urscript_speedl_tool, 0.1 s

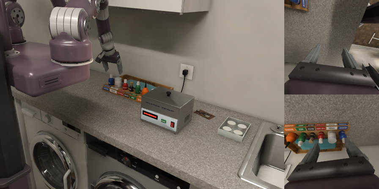R -145 418 1302, 15 92 38, -92 -2 40, 82. L -414 325 1301, 0 100 -1, -58 -1 -81, 70. Base. Camera 579, 2 40 92, 100 -5 0

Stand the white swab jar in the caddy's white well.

speedl(in_tool([0.107, -0.019, -0.112, -0.03, 0.09, -0.03]), a=5) # right
rq_move(19) # right
speedl(in_tool([0.000, 0.000, 0.000, 0.00, 0.00, 0.00]), a=5) # left
rq_move(64) # left
set_base([0.000, 0.000, 0.00])
